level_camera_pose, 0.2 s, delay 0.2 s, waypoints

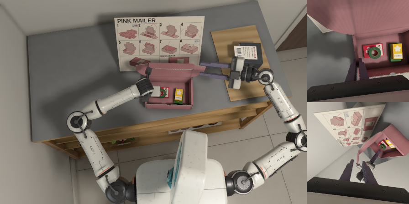R 219 1117 535, -93 25 25, -2 67 -74, 34. L -32 1325 484, 1 98 20, 100 0 -3, 9. Base. Camera 1373, 0 95 32, 100 0 0
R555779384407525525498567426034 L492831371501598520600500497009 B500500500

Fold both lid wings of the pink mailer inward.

R555779384407525526498568427034 L492831371500598520600500497028
